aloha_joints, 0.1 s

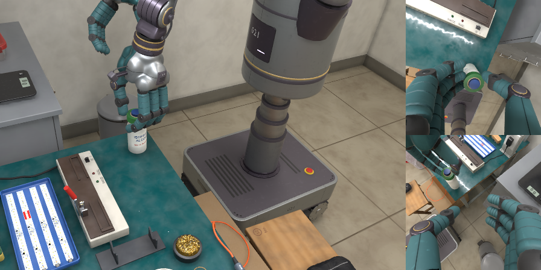R joints 23 42 17 120 132 1 -109, 687 -97 248, 36 44 -82, 77 -64 -1, 76, tips 0 -54 232, 37 51 234, 0 51 234, -37 51 234. L joints -20 59 -30 100 34 18 82, 737 149 150, 17 -8 -98, 33 -93 14, 45, tips 0 39 232, 37 -32 233, 0 -34 234, -37 -38 235. Torso joints 238. Camera 1103 1086 907, -43 -64 -63, -87 49 9
[-0.347, 1.035, -0.532, 1.747, 0.592, 0.317, 1.429, 0.22, 0.000, 0.039, 0.232, 0.037, -0.032, 0.233, 0.000, -0.034, 0.234, -0.037, -0.038, 0.235, 0.409, 0.741, 0.301, 2.093, 2.311, 0.019, -1.901, 0.38, 0.000, -0.054, 0.232, 0.037, 0.051, 0.234, 0.000, 0.051, 0.234, -0.037, 0.051, 0.234, 0.238]

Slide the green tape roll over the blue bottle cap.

[-0.340, 1.035, -0.528, 1.744, 0.594, 0.321, 1.428, 0.15, 0.000, 0.034, 0.231, 0.037, -0.032, 0.233, 0.000, -0.032, 0.234, -0.037, -0.029, 0.233, 0.407, 0.741, 0.299, 2.093, 2.312, 0.020, -1.900, 0.38, 0.000, -0.054, 0.231, 0.037, 0.050, 0.234, 0.000, 0.051, 0.234, -0.037, 0.051, 0.234, 0.238]
